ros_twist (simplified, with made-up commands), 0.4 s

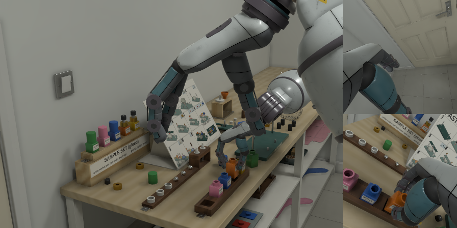R 573 -402 83, 0 0 -100, 87 -49 0, 30, tips 22 32 153, 33 83 154, 9 82 154. L 699 398 517, 0 0 -100, -100 0 0, 119, tips 21 14 152, 30 -130 154, 6 -130 154. Base. Camera 731 994 733, 4 -95 -31, -100 -3 -3

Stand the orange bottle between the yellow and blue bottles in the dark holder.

right_twist: {linear: {x: 0.004, y: 0.000, z: -0.011}, angular: {x: 0.01, y: 0.02, z: 0.04}}
right_gripper: {position: 0.015}
right_thumb: {thumb_x: 0.000, thumb_y: 0.000, thumb_z: 0.000}
right_index: {index_x: 0.000, index_y: 0.000, index_z: 0.000}
right_middle: {middle_x: 0.000, middle_y: 0.000, middle_z: 0.000}
left_twist: {linear: {x: 0.000, y: 0.000, z: 0.000}, angular: {x: 0.00, y: 0.00, z: 0.00}}
left_gripper: {position: 0.119}
left_thumb: {thumb_x: 0.000, thumb_y: 0.000, thumb_z: 0.000}
left_index: {index_x: 0.000, index_y: 0.000, index_z: 0.000}
left_middle: {middle_x: 0.000, middle_y: 0.000, middle_z: 0.000}
cmd_vel: {linear: {x: 0.000, y: 0.000}, angular: {z: 0.000}}
